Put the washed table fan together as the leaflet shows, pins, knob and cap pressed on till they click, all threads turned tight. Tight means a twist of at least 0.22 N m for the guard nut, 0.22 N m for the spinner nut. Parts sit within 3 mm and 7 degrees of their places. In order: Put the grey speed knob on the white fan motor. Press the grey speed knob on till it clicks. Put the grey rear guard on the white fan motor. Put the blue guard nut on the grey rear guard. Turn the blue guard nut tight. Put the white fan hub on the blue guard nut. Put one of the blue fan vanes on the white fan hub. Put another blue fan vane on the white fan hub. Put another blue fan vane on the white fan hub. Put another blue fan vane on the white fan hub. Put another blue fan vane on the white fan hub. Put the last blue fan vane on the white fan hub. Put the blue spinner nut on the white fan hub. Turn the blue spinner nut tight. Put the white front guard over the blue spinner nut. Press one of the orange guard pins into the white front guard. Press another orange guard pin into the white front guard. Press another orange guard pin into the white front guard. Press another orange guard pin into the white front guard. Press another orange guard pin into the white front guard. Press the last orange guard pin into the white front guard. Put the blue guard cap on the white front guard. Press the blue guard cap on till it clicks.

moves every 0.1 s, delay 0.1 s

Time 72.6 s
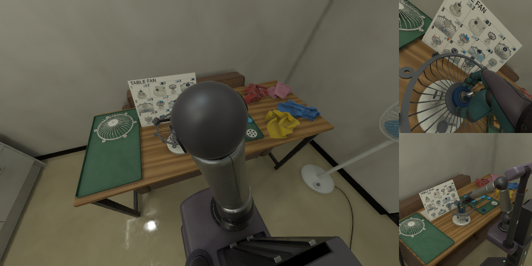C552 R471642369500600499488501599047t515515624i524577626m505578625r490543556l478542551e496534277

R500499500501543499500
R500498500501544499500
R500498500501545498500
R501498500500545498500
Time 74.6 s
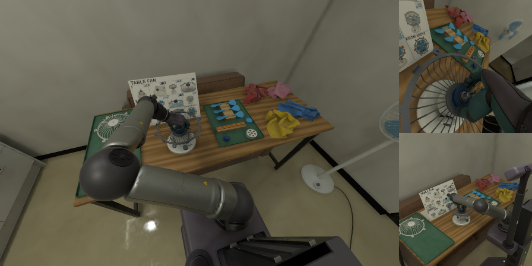C552 R471642370500600500596500528047t514516624i524578626m505578626r490543556l478542551e458563276

R501501500500513500500
R501501500500513499500
R501501500499513499500
R501501500499514500500
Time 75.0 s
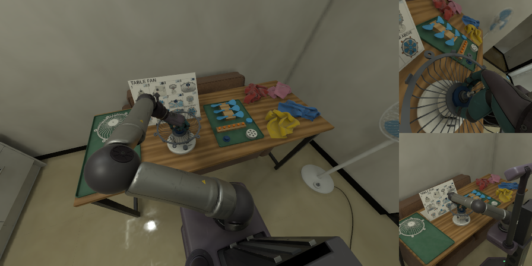C552 R471642370500600501599500512047t514516624i524578626m505578626r490543556l478542551e456565279

R501501500499514500500
R501501499499514500500
R501501499499514499500
R501500499499514500500
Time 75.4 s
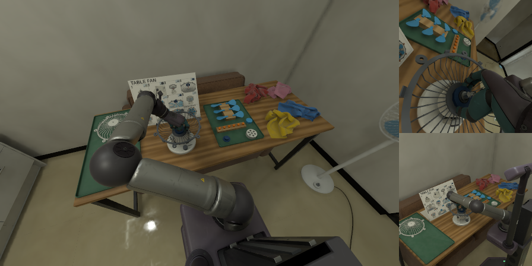C552 R471642370500600500600500495047t514516624i524578626m505578626r490543556l478542551e455568283

R501501500500513500500
R501501500500513500500
R501501499500513500500
R501500499499514500500
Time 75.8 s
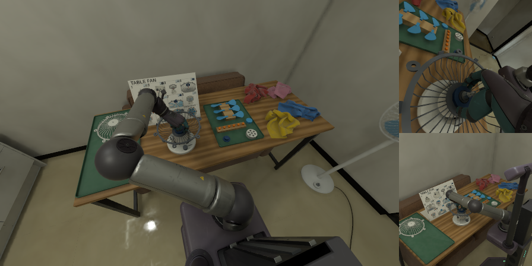C552 R471642370500600500598500479047t513516624i524578626m506578626r490543556l478542551e454570287

R501500499499514500500t508536489i498481496m500481494
R501500499499514500500
R501500499500514500500
R501500499500511500500
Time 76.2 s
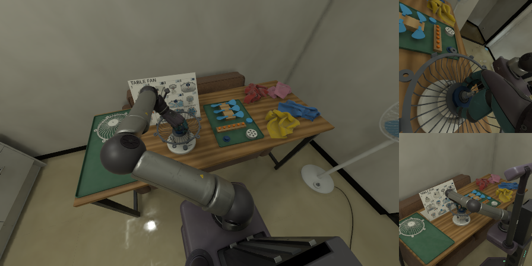C552 R471642369500600500593500464047t513516624i525577626m506579626r490543556l478542551e454572291

R501500499500509500500
R501499499500498500500t511536490m499480494
hold
hold
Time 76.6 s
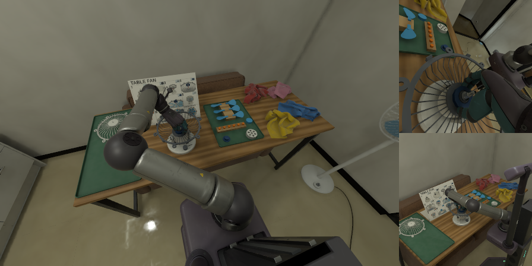C552 R471642369501600500590499456047t511516624i525577626m507579625r490543556l478542551e454573293

hold
hold
R502501500500503500500
R502502500500505500500t510537489i496481496
R502503500500506500500
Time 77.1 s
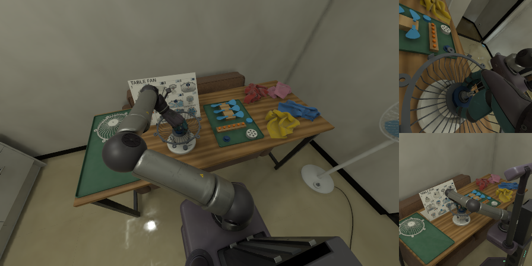C552 R471642369500600500591500459047t513516624i525577626m507579625r490543556l478542551e454572292

R501502499500506500500
R501502499t512537489
hold
hold
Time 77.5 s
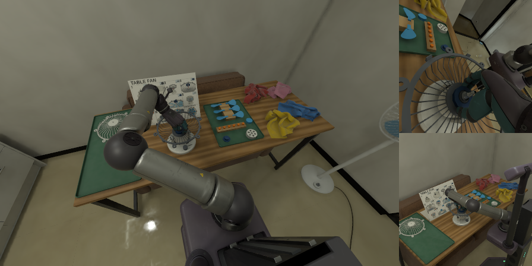C552 R471642370501600500589500455047t512516624i524577626m507579625r490543556l478542551e454573294

Rt507519497i498490499m499490498
R501501499t499500500i500499500m500499500
Rt500498500i500502500m500502500
R501498499t501496500i500504500m500504500
R501486499t502490500i499510500m500510500r500499502l500499501
R502471499t503483499i499519499m500519499r500497503l501497503
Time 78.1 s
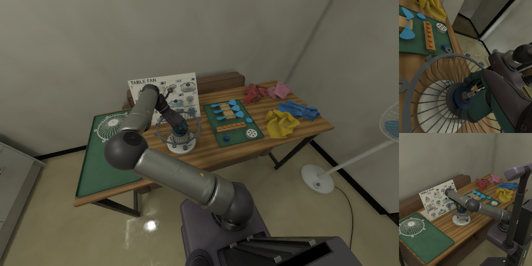C552 R471642369501600500589500454053t512513624i525580626m507581625r490543556l478542551e455573294

R506455500t502488500i499512500m500511500r500498506l500499504
R512447501t502495500i500505500m500504500r500499504l500499503
R528453503500498500500i500498500r500500503l500500506
R545466504500496500500m500498500r500500502
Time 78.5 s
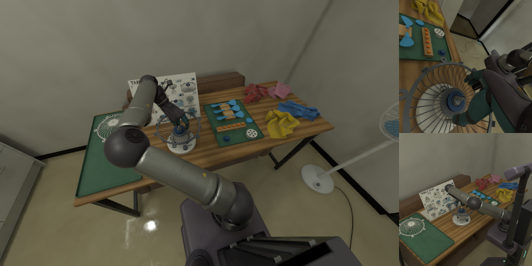C552 R473629370500600500588500453082t514499624i523595626m507595625r490540561l478540554e458567293

R559484506500494500500t500501500r500500502e513483499
R564497507500493500500r500500502
R565506507500492500500r500500502
R565511507500492500500r500500502
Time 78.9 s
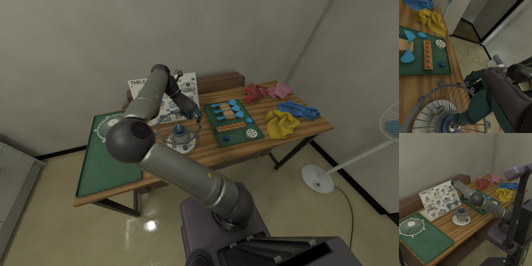C552 R490621372500600500591500459078t515500624i524593625m507594625r490540564l478540559e463560293

R564515506500492500500r500500502
R564518506500493500500
R563520506500493499500
R562522507500493499500
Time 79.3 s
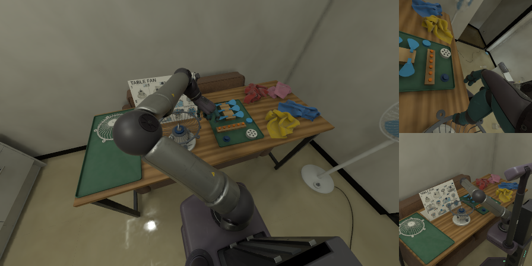C552 R512625374500600500595500468078t515500624i524593625m507594625r490540566l478540559e467557296

R562523507500493499500
R562524507501493500500
R561525506501493500500
R561525506501493500500
